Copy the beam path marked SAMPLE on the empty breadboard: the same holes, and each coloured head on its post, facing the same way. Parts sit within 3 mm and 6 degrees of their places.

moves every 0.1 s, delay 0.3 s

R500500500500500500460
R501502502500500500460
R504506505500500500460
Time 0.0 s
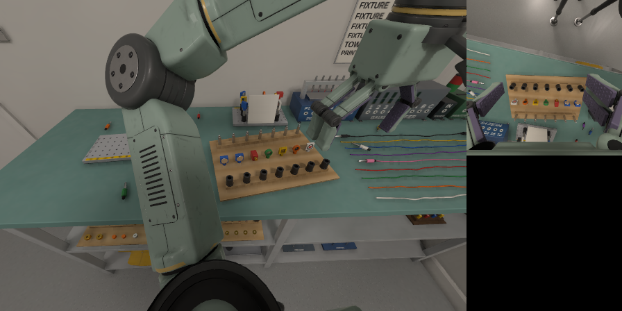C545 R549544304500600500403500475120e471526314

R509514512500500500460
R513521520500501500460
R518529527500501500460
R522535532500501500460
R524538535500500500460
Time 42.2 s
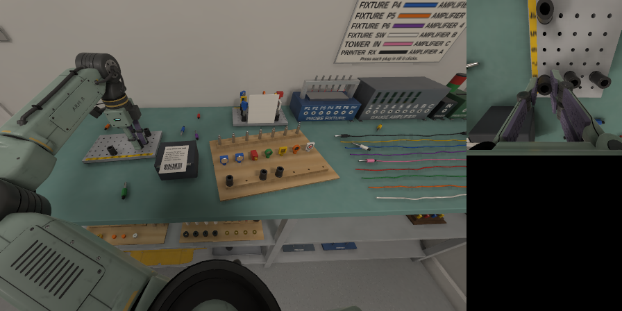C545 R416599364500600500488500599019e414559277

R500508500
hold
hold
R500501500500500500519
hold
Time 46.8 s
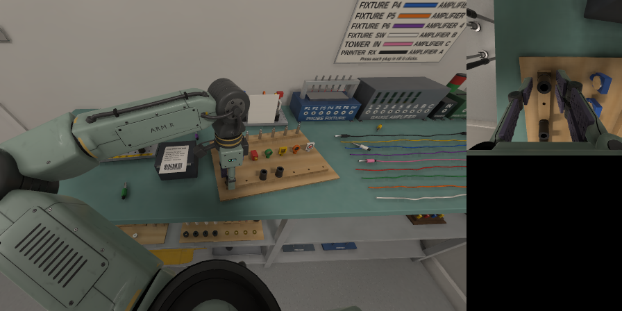C545 R498602327500600500478500598038e420549283

R500500500500500500462
hold
hold
hold
hold
hold
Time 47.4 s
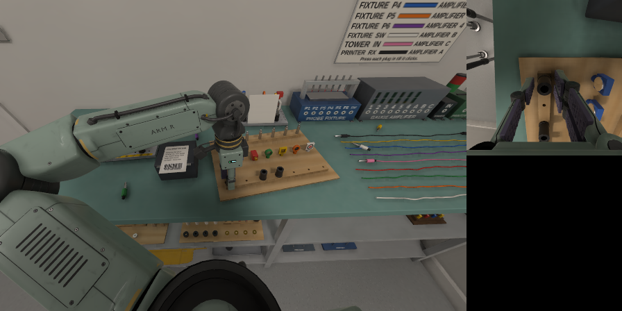C545 R498603327500600500478500598029e420550283

hold
hold
hold
hold
R500497500
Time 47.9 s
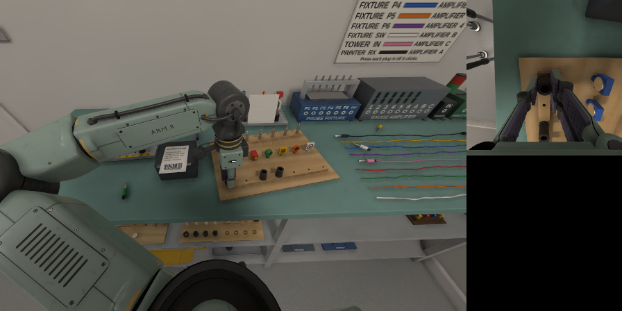C545 R498603327500600500478500598019e420550283

R500492500
R499482500e503490497
R497471501500501500500e504487496
R490462503e502487492
R479459506e499491488
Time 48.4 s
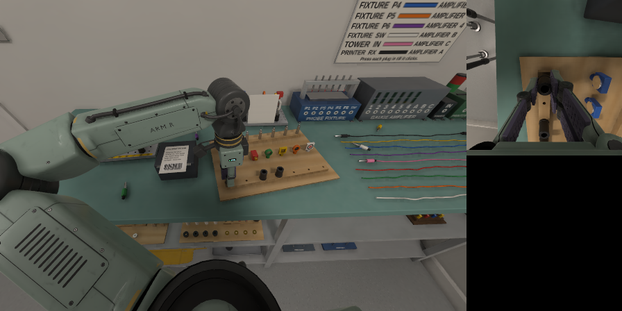C545 R498600327500600500479500598019e420549283

R466463509499501500500e494497483
R455475511e490505481
R448487513e487512480
R446497514500501501500e489506475
R444501514e492499472
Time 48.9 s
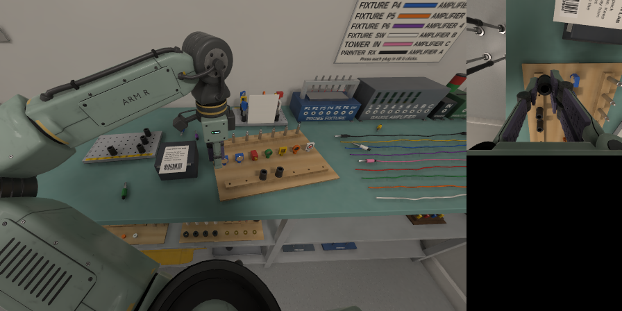C545 R488582330501600500480500598019e419545277

R445502513500501501500e493503478
R444502514500501501500e494505483
R444503515e498496483
R445503514501501501500e499495486
R444502514e498502492
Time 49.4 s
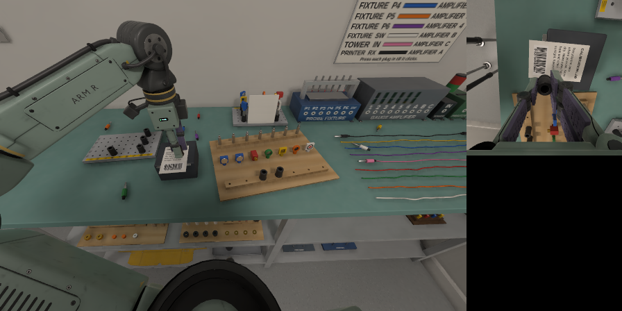C545 R460580337501600500482501598019e414548265

R444503514501501501500e497508499
R444503515500501501500e498507503
R446503514500502501500e499505506
R444502515e500505509
R445503514e501504512
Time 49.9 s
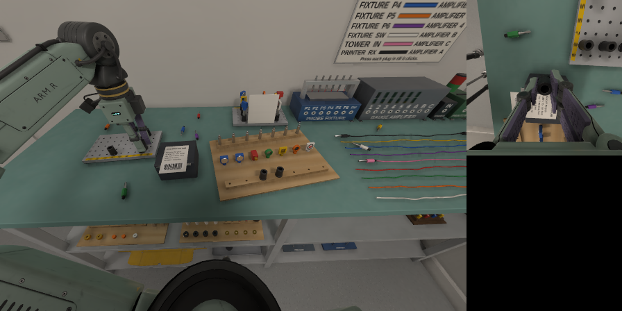C545 R431581344501600500483500599019e413549260

R444503515e503503516
R444503515501501501500e504502520
R444503515e506502524
R446506514501501502500e507502529
R446512514500501502500e511505533
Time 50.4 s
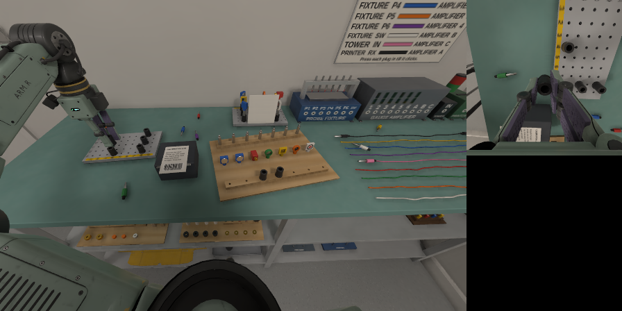C545 R403583351501600499485501599019e413551266

R453520513500502502500e511508530
R465527510
R478527507
R490521504
R497513502
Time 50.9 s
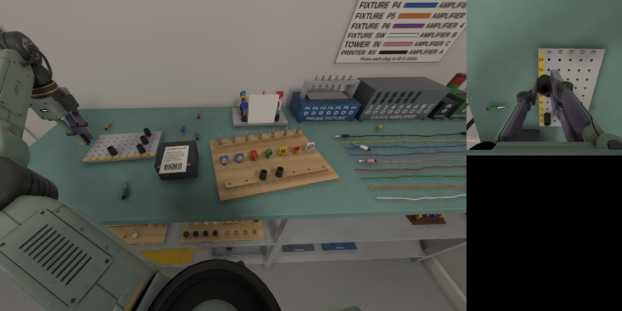C545 R377588358501600500487501599019e418553281

hold
hold
hold
R500506501
R500513501
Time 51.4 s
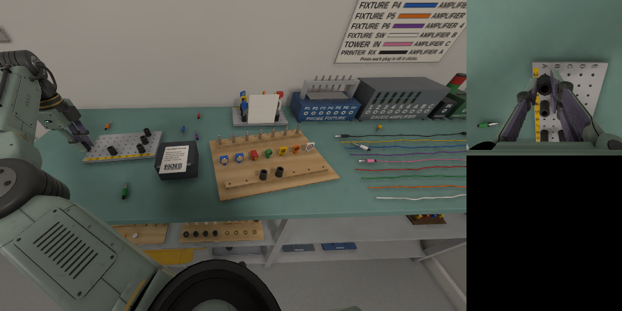C545 R373596359500600500488500599019e418558284

R500515500
R500512500
R501510500
R501510500
R500507500
hold
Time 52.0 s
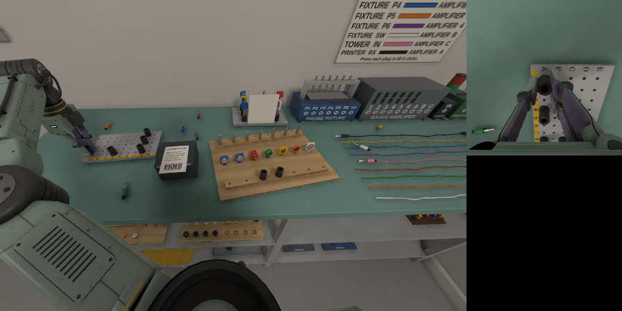C545 R372601359500600500488500599019e416561283

hold
R500502500500500500519
hold
hold
R500500500
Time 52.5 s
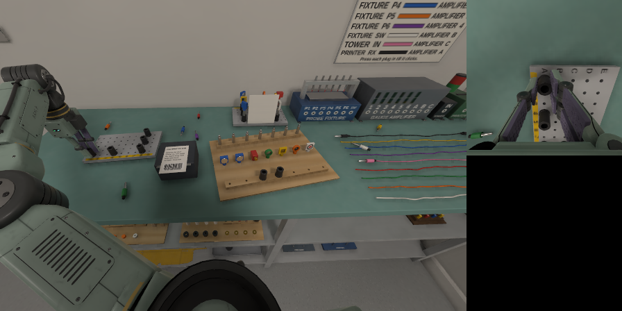C545 R373604359500600500488500599019e416562282

hold
hold
R500496500
R500491500
R502481500
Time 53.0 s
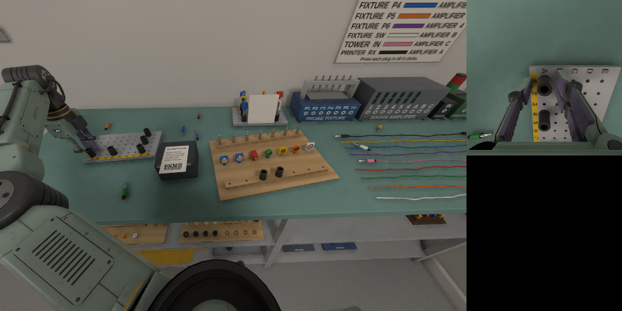C545 R373604359500600500488500599038e416563282

R504470499e506482504
R515465495e502480493
R532468489e494483475
R546479483500499500500e488491462
R553489481e488495461
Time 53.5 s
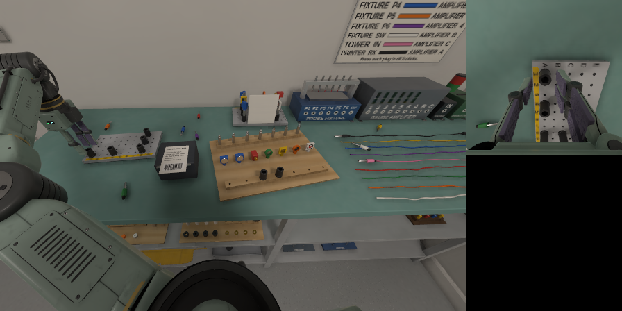C545 R374595359500600500488500599038e417559283

R555496480500499499500e490498465
R556499480e495489467
R555501480499499498500e499486471
R556501480499499498500e500489477
R556501481e500493481
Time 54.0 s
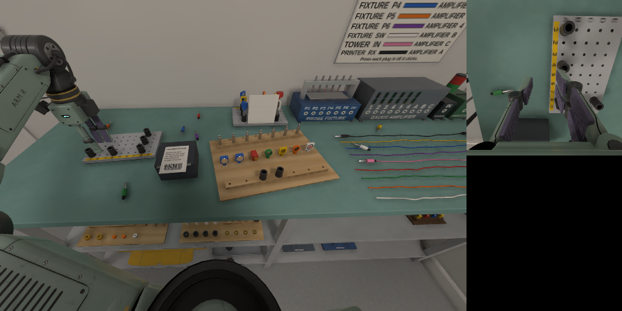C545 R398587350499600501487499599038e412554266

R556501481500499499500
R557501480
R555501480499498499500e501494491
R555501481e502494496
R557500481e500499500
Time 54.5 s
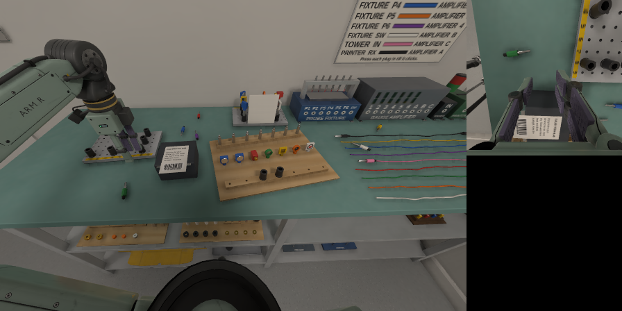C545 R427587340499600501485499599038e412548254

R557501480500499498500e501499504
R556500481e503493505
R556501481e506488508
R556501481499499499500e508485511
R556501480e507491518
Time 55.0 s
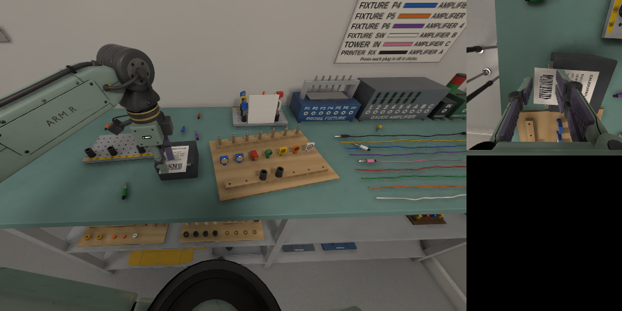C545 R455588330499600501483499598038e413546252

R556500480500499499500e505501529
R556500481e505504535
R556501481e509502541
R556501481499499499500e514500546
R556501481e519501552
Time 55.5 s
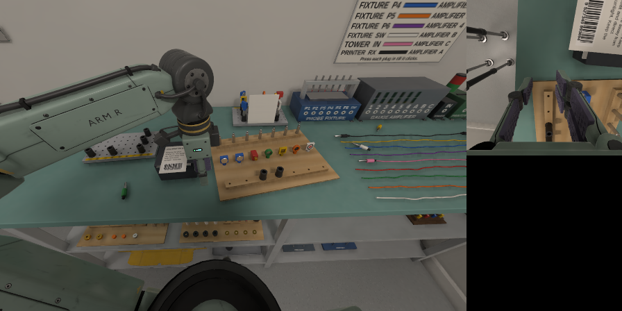C545 R484588320499600501481499598038e416541260

R557501481500499499500e525502556
R557502480500499499500e531506561
R553505481e535505556
R545508485e535506548
R535511488500499499500e529508538
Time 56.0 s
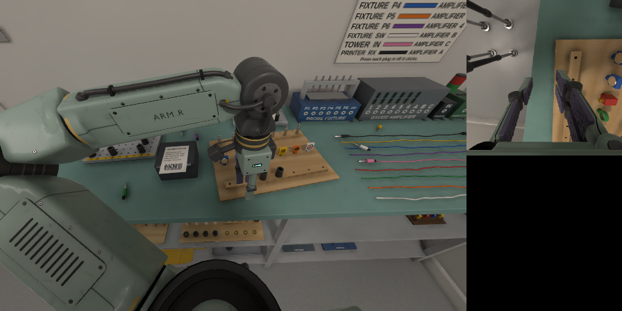C545 R513588310499600501480499598038e425540284

R521511493
R509509497
R503504499
hold
R500500500
